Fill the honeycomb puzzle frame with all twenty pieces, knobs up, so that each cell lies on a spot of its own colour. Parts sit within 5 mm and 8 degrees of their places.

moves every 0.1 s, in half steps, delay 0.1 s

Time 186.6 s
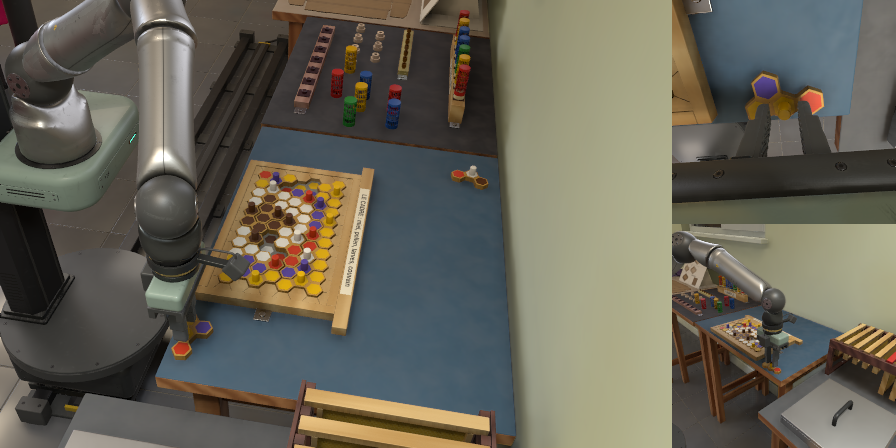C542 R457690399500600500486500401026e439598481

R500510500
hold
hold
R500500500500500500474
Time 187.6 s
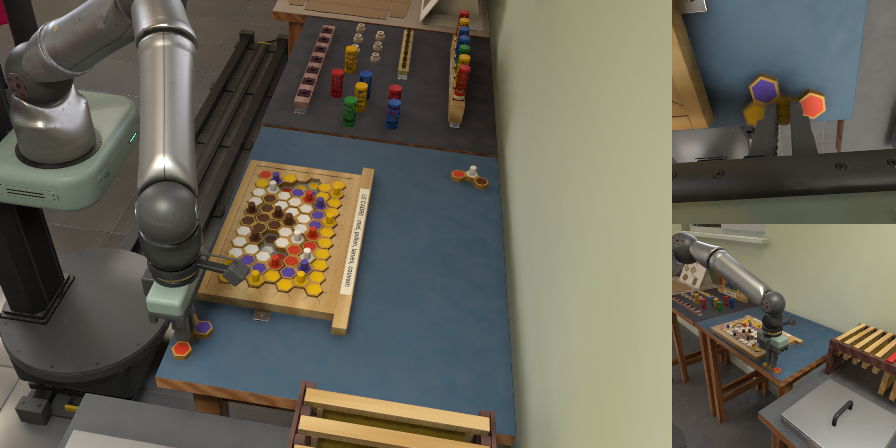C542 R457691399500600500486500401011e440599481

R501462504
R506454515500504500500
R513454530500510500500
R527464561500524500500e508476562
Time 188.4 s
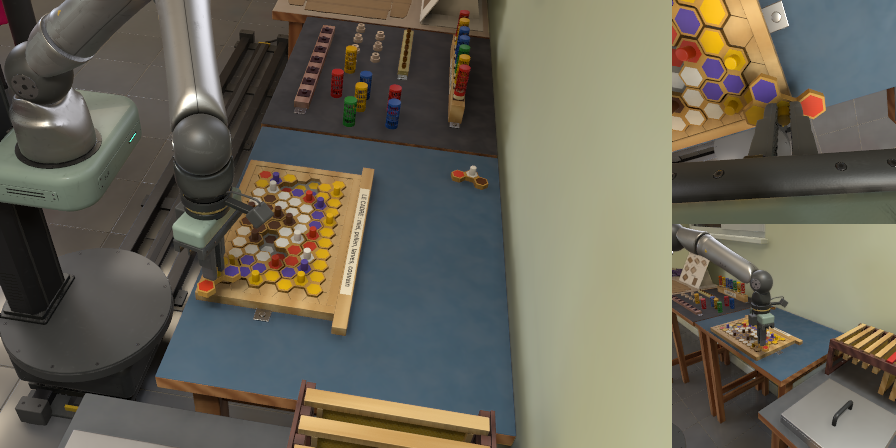C542 R467679421500600500458500409011e440590500

R547498610502542500500e507496589
R548502610502542500500
R548500608500542500500
R550500609500542500500e499506584
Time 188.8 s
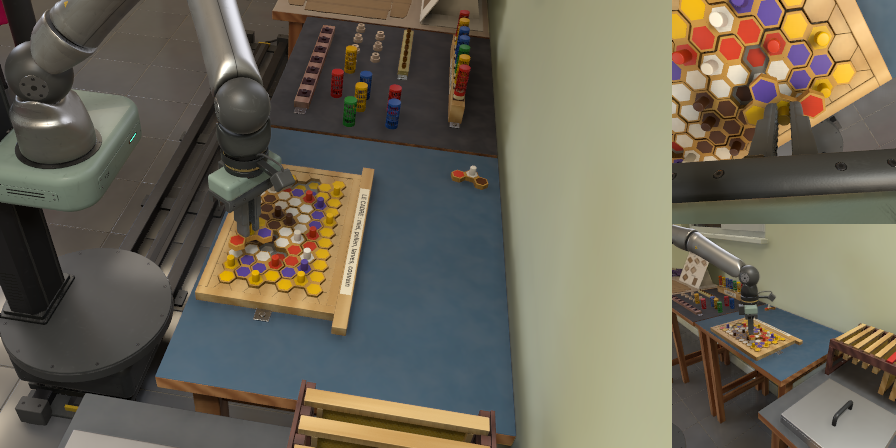C542 R478679446501600500432500427011e440588519

R548502610502542500500e499512582
R548504610502542500500
R548504608500540500500
R546506600500538500500
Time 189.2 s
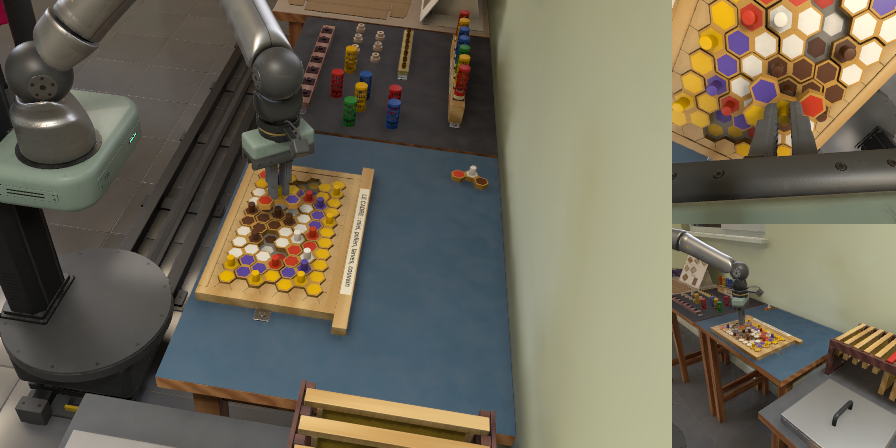C542 R489680473500600500411500455011e438590542

R540508589502534500500e498522560
R527506561502524500500
R514504534500512500500
R505502513500506500500
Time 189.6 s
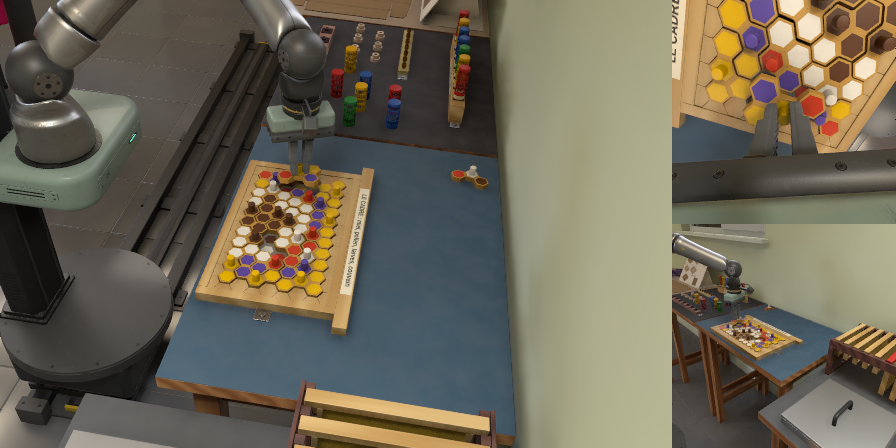C542 R496681488500600500404500473011e438594552

hold
hold
hold
R500510498
R500520498
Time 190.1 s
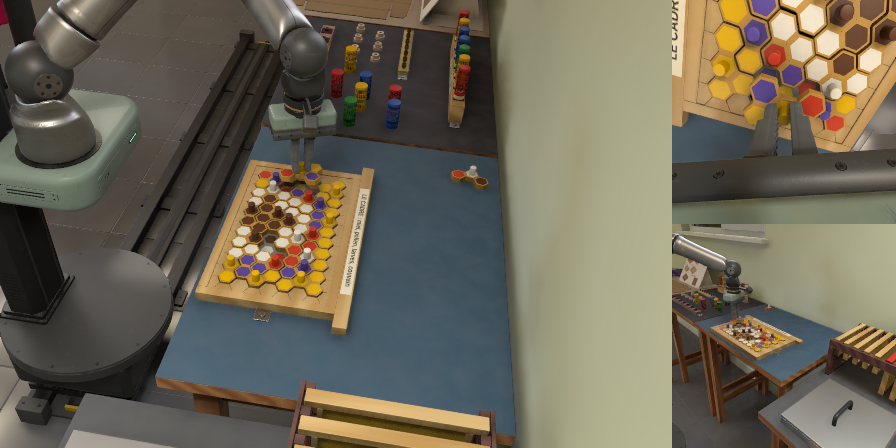C542 R496681488500600500404500474011e438594552

R501524498
R500522500
R500520500
R500516500
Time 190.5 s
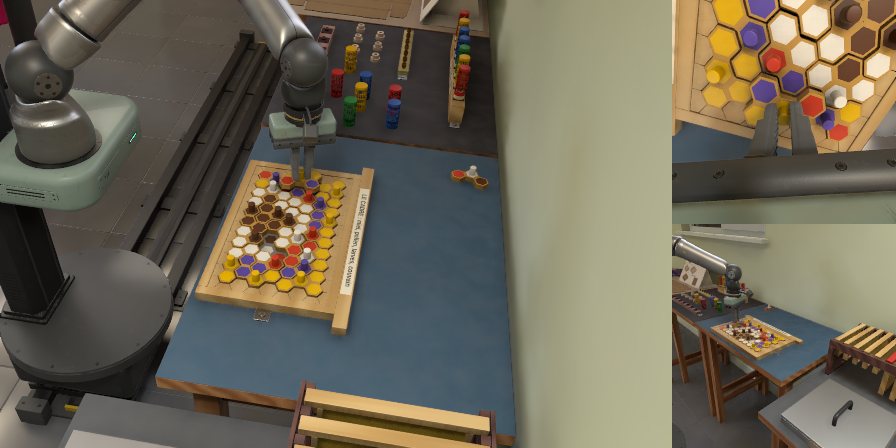C542 R496686488500600500404500474011e440596552

R500514500
R500510500
R500506500
hold
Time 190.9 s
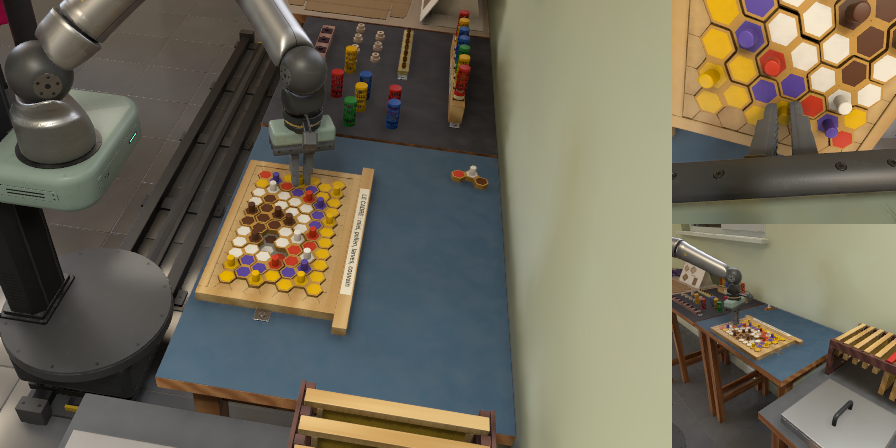C542 R496689488500600500404500474011e440597551

hold
R500500500500500500515
hold
hold
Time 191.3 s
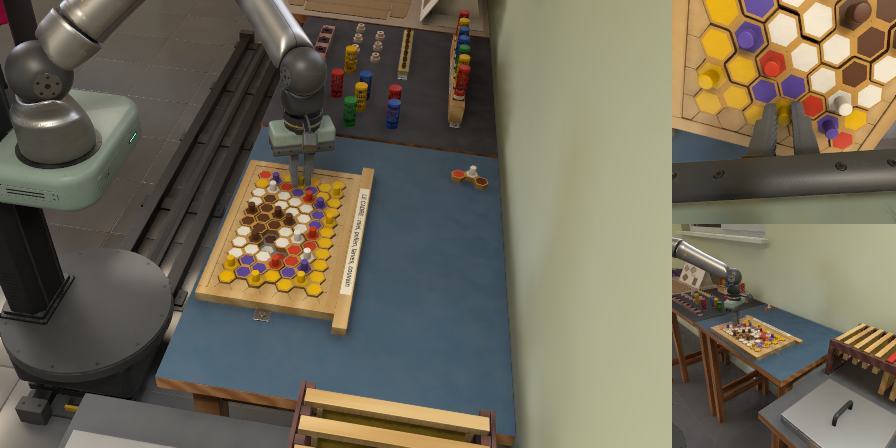C542 R496689488500600500404500474026e440597551

hold
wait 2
R500482500
R502462501e490490502
R515458503500494498500e490490502
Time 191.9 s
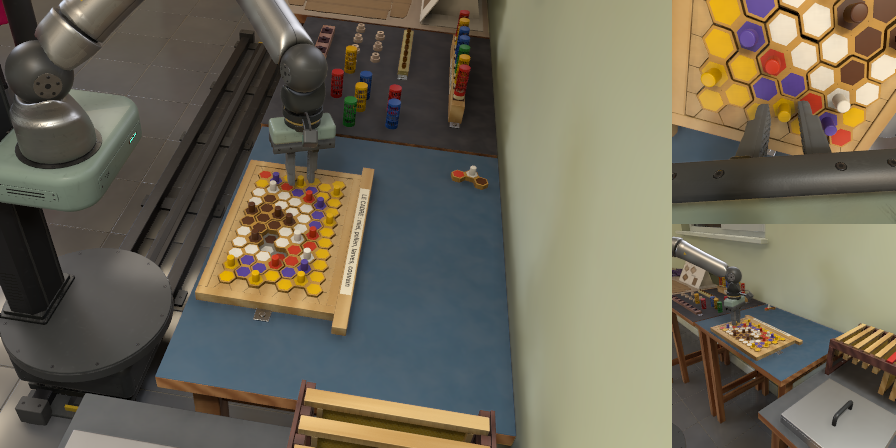C542 R496686488500600500404500474026e440596551

R534466506499488494500e496494499
R569478513495476487500e505502495
R604488521492464481500e515514492
R619494523489460478500e522522491
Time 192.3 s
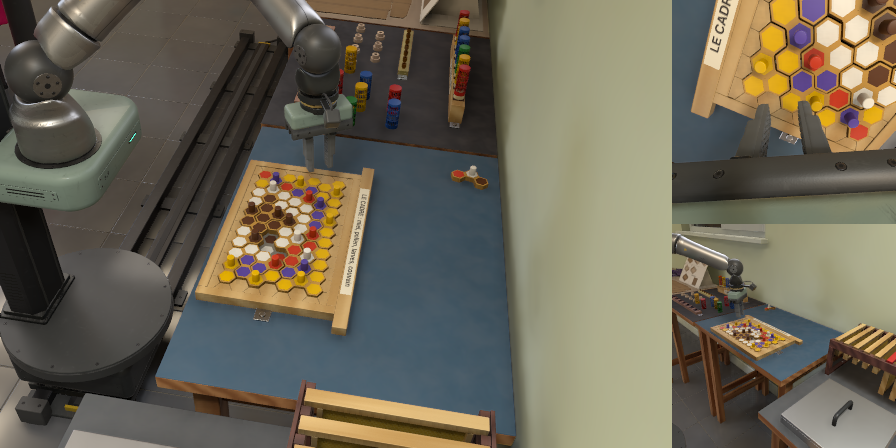C542 R511680491509600497410507457026e440596551

R622498523487458478500e526528490
R625500524485458479500e532534488
R627500524484458477500e534538488
R625500524482458477500
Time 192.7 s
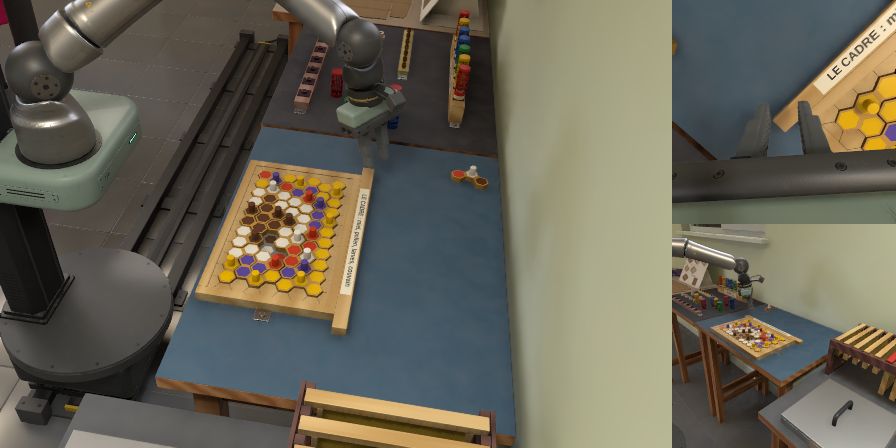C542 R534679496524597493427513433026e445602549

R625502524478460478500
R625506524477460479500
R623510524477460481500
R616514522477464481500e543574471
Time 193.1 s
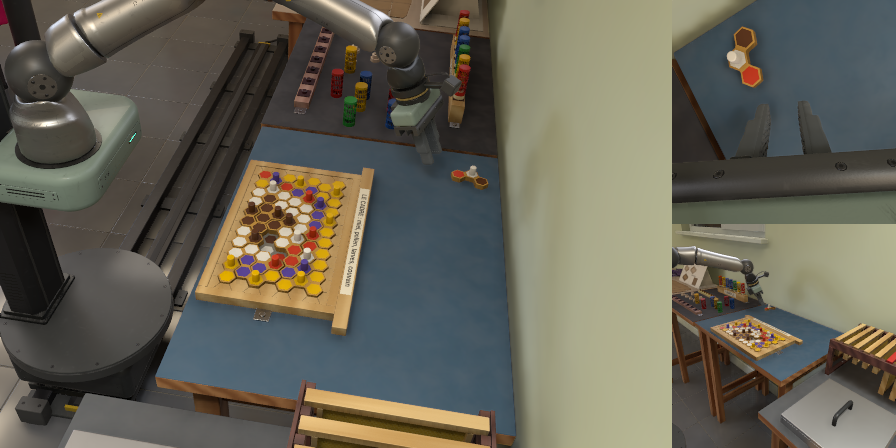C542 R565680502543589488457509410026e456616543

R601516519477470483500
R571514514483478488500
R538512505490488494500
R517506502497494497500
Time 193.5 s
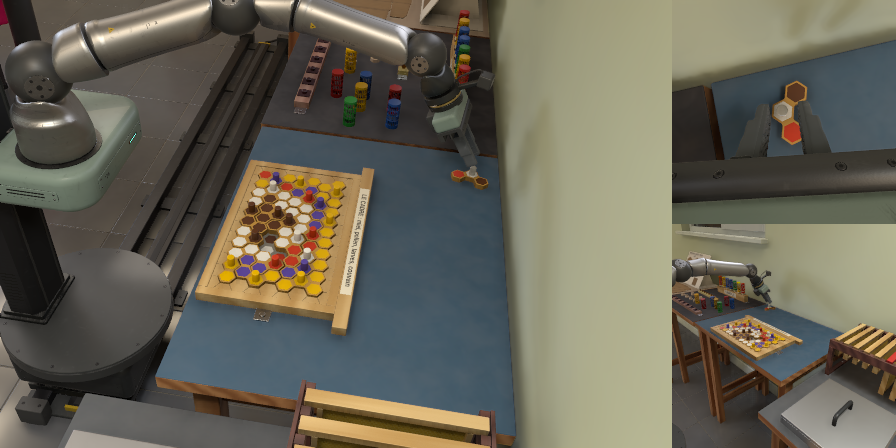C542 R581683505553583485473500404026e462628537

R506504501500498498500
hold
hold
R500512500
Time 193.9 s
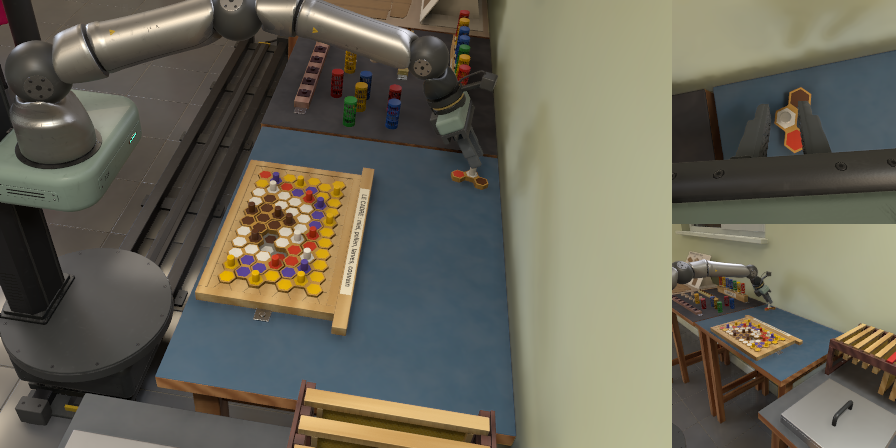C542 R582684505554583485474500403026e463629537

R498524500
R498528500
R500524500
R500518500
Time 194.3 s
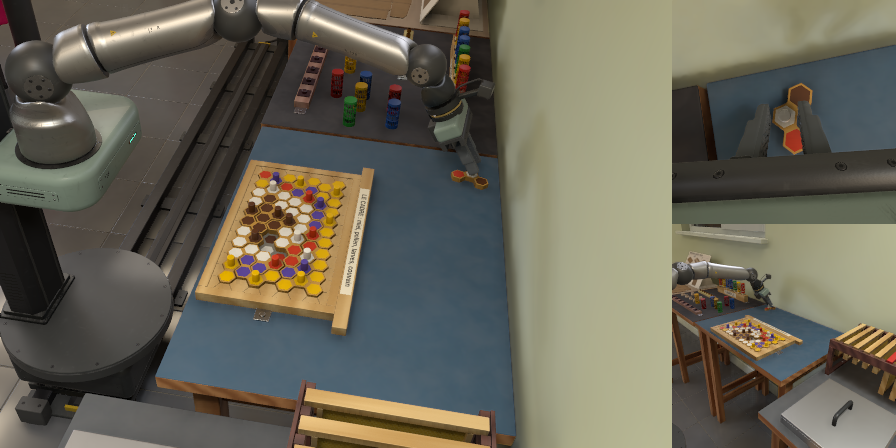C542 R581688505554583485474500403026e463630537

R500510500
hold
hold
R500498500500500500474
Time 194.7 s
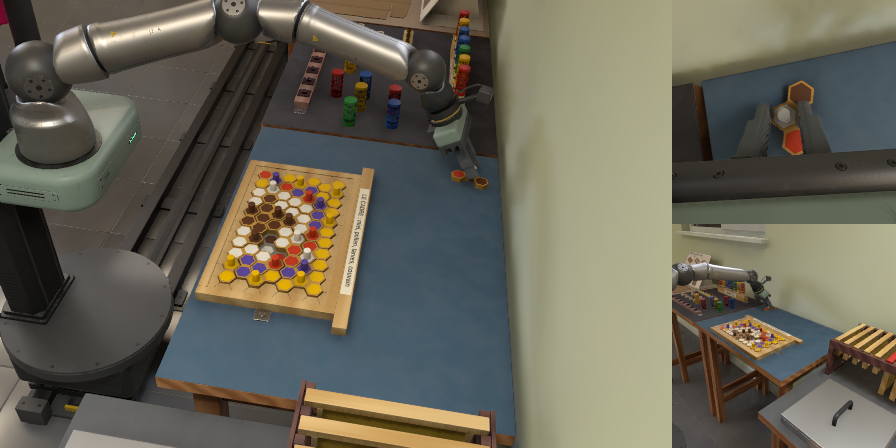C542 R582690505554583485474500403026e463631538

hold
R500500500
hold
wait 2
R500482500
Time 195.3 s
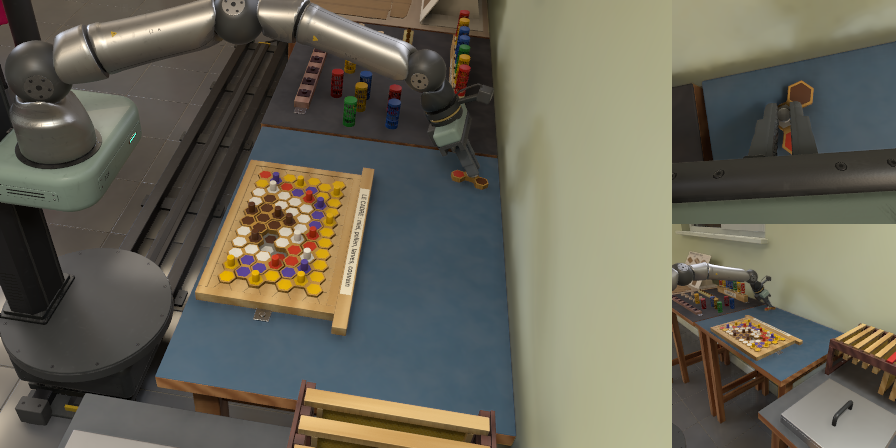C542 R582690505554583485474500403011e463631537

R498462499
R488452493500492500500
R474456484500480500500
R446464463500460500500e466400467
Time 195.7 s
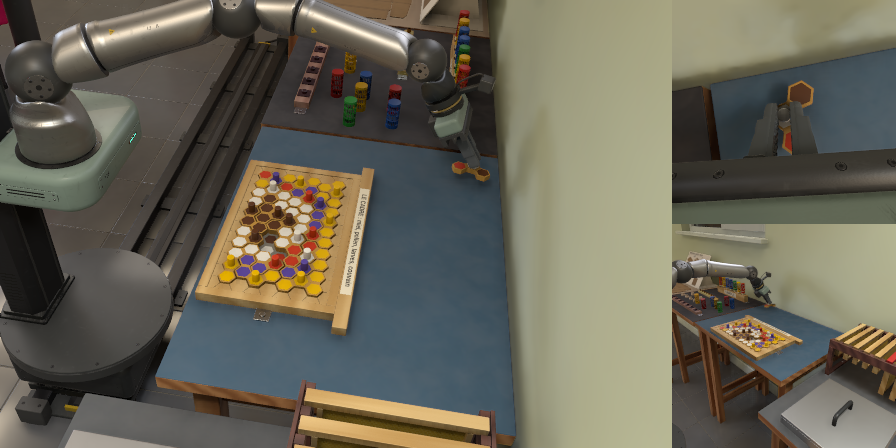C542 R580683505554583487476500403011e462627537

R421478451500442502500e452376425
R403488447500430502500e448388399
R397496448500424500500e453420396
R395500445500422500500e462450400
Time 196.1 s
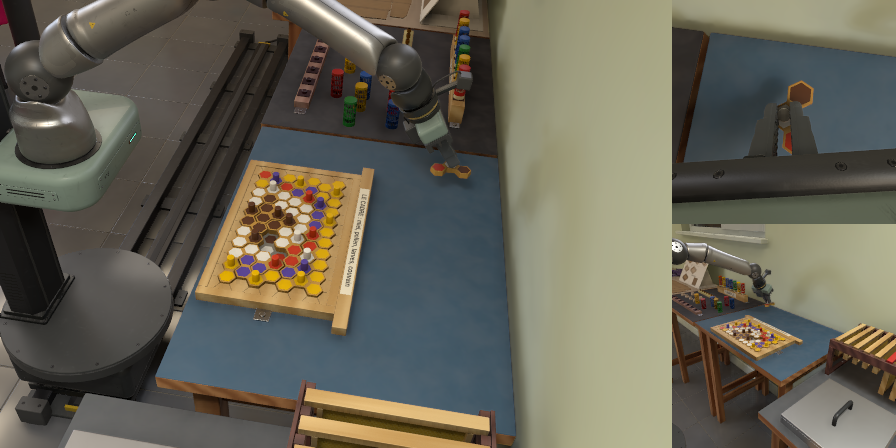C542 R562678494554583513523500403011e450599518

R394500441500422502500e470472406
R391500437500424502500e477488413
R390502435500424502500e484500422
R388502436500424502500e489510429
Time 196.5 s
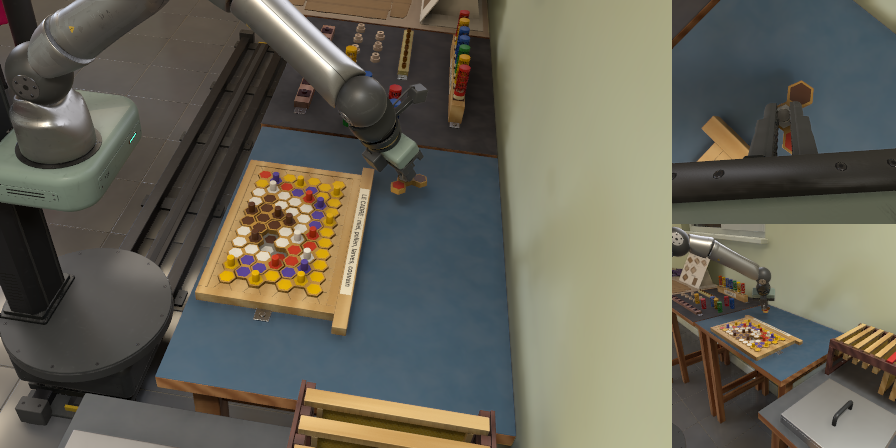C542 R541678483541583537568499427011e445595503

R387502432500424502500e491516434
R387502430500424502500e494520438
R386504428500424502500e495522446
R386506428500424502500
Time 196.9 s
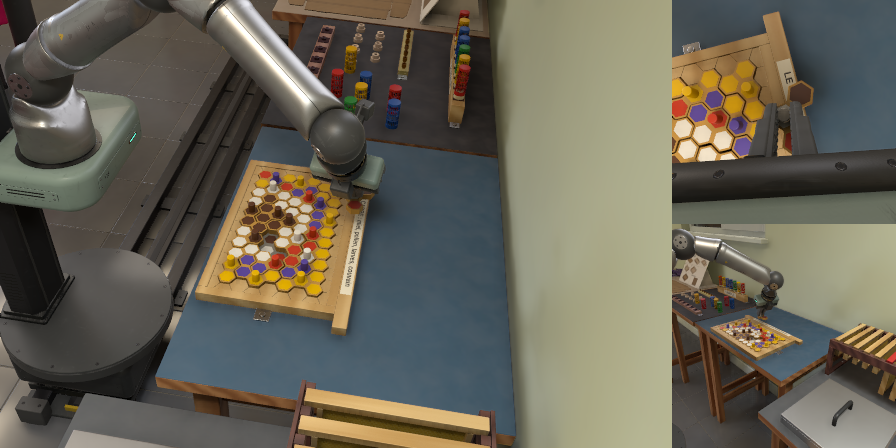C542 R514678466510583555598499483011e442598486

R386506428499424502500
R393508431499428502500
R405508436499436502500
R431508452499456502500e488504476
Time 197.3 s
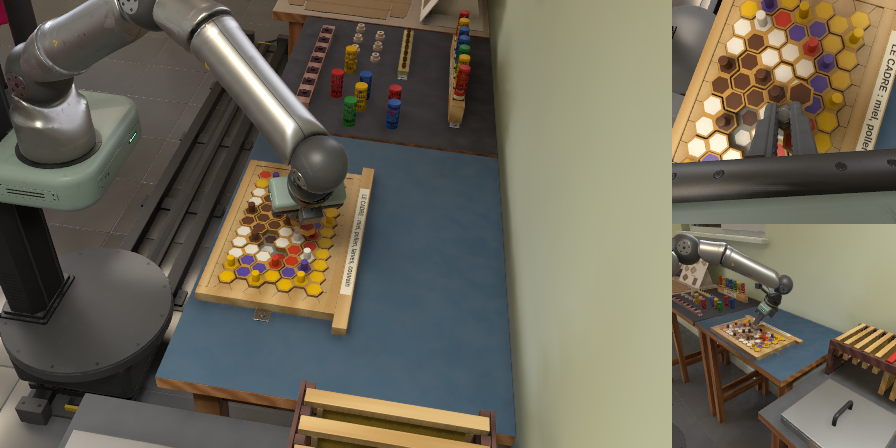C542 R491679452480583552593499537011e439600479

R461506472500474502500e490502482
R482504486500488502500e496502491
hold
hold
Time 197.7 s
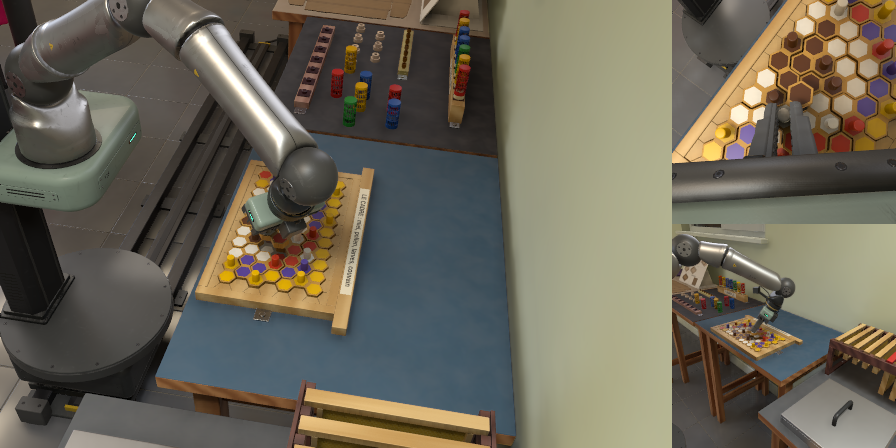C542 R483680446471583548585499553011e438600476

hold
R500510498
R500520498e498506490
R500524500e495506487
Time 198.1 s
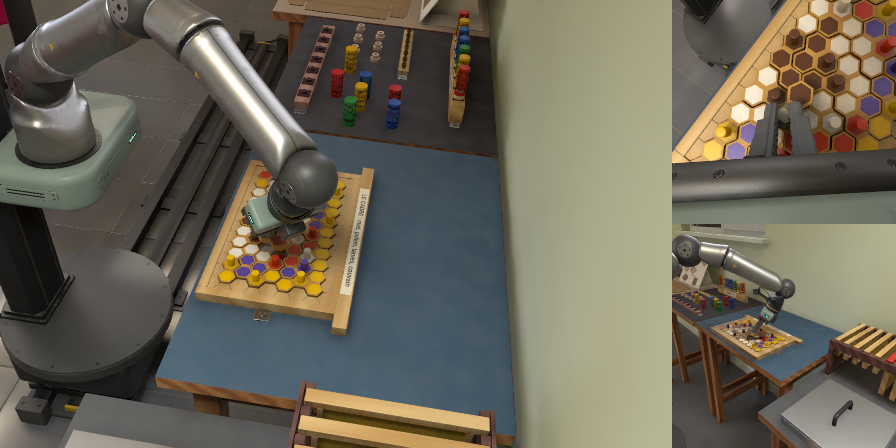C542 R483682446471583548585500553011e438601475

R500522500e495506487
R500520500e495506489
R500518500e495504489
R500514500e496502491
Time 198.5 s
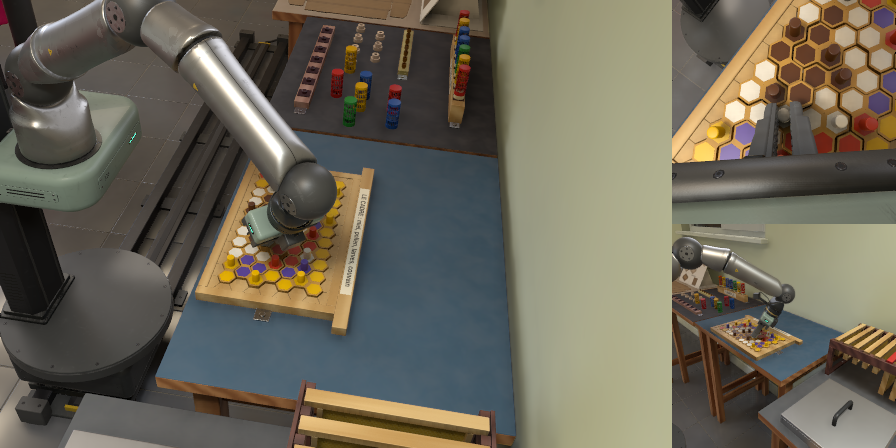C542 R483686446471583548585500553011e437602473

R500510498e496502491
R500506500e497502495
Re498500499
hold
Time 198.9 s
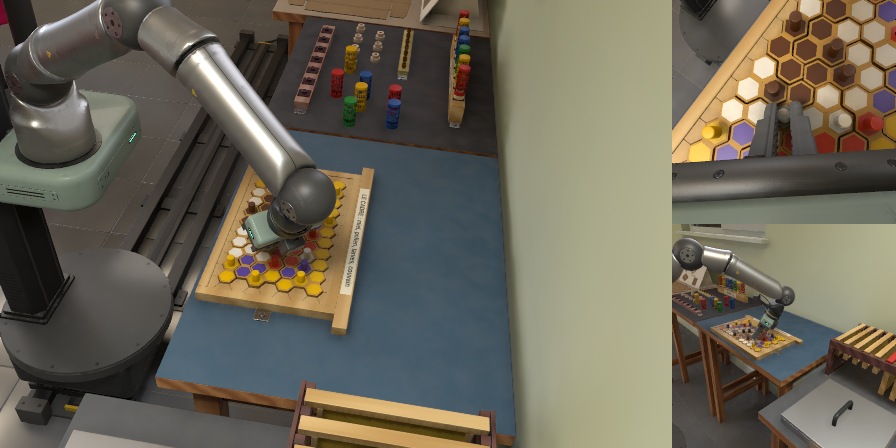C542 R483688446471583548585500553011e437602471

hold
R500500500500500500515
hold
hold
hold
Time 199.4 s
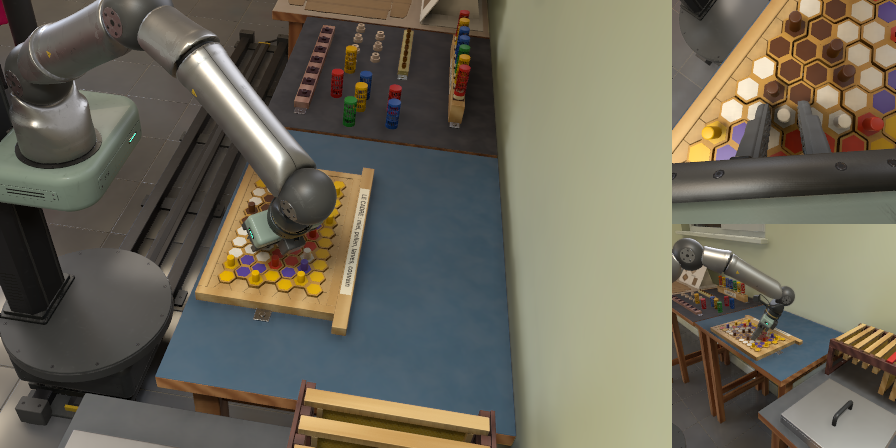C542 R483688446471583548585500553026e437602471

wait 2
R500482500
R500464500498500500500
R503450497495500497500
R511444495493500496500
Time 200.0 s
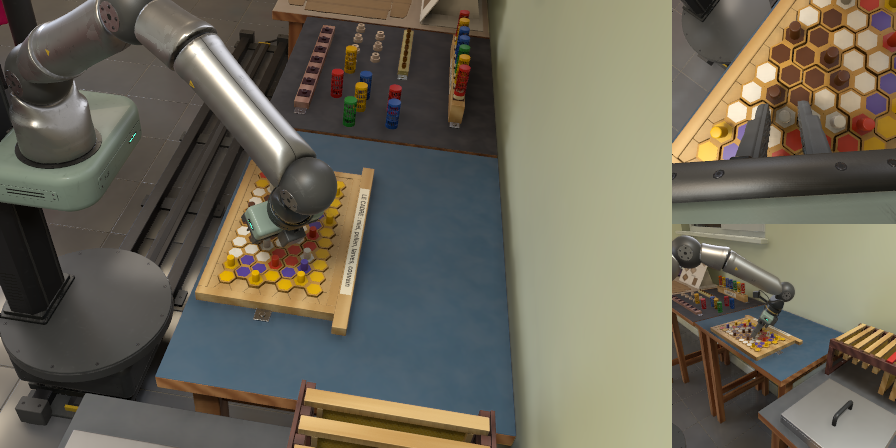C542 R483683446471583547585500553026e436601472

R525426492483500490500
R537412489474500486540
R542398486471500482540
R543400484471500480540
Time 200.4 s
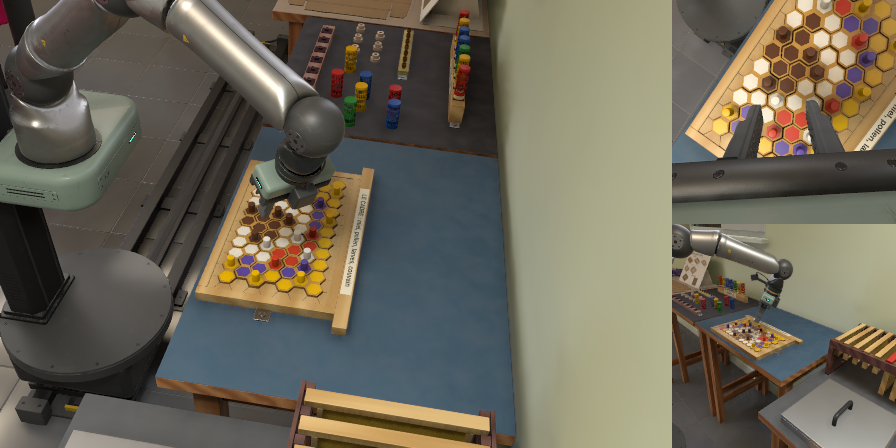C542 R489665444479592534585500553056e432593477

R542404486469500481540
R542412486469500483529
R541426484472500484500
R536442485476500485500
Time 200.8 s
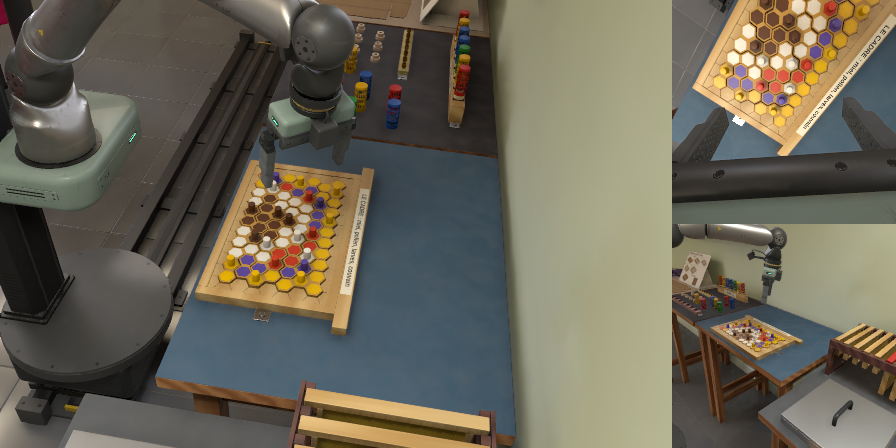C542 R500643440494599509585500552110e428585486

R525462492483498490500
R513480495490500494500
R505494497495500497500
hold
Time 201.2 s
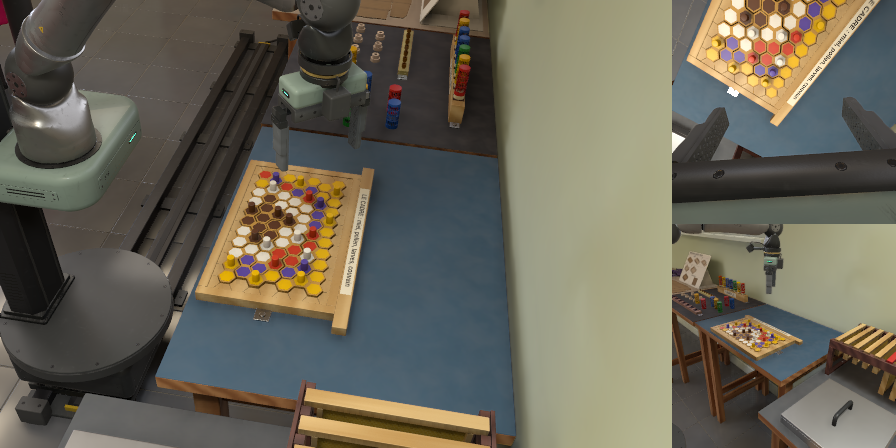C542 R503637439500600500585500553110e428583488

hold
hold
hold
R500502500
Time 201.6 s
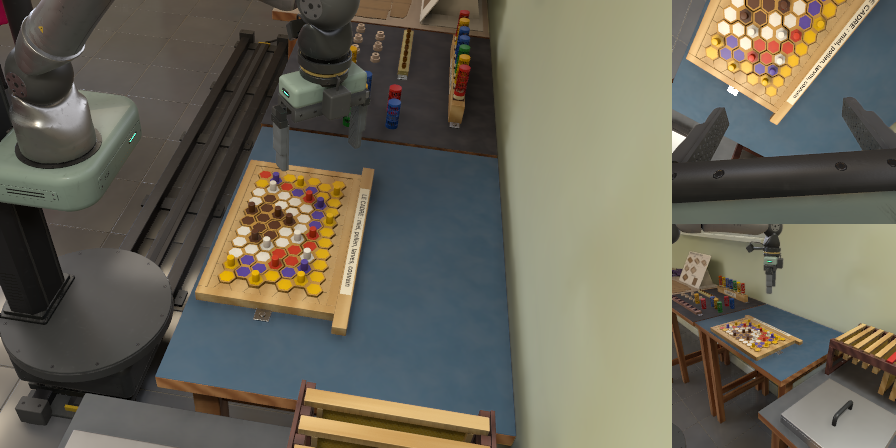C542 R503637439500600500585500553110e427583488

hold
hold
hold
hold
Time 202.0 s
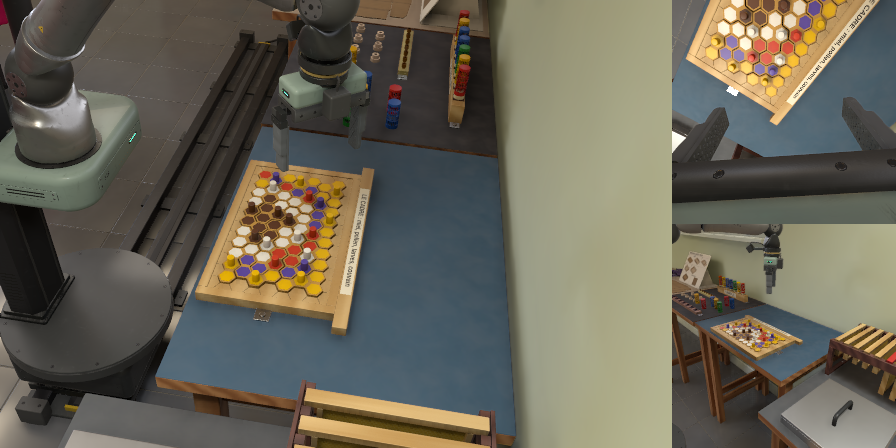C542 R503637439500600500585500553110e427583488

done
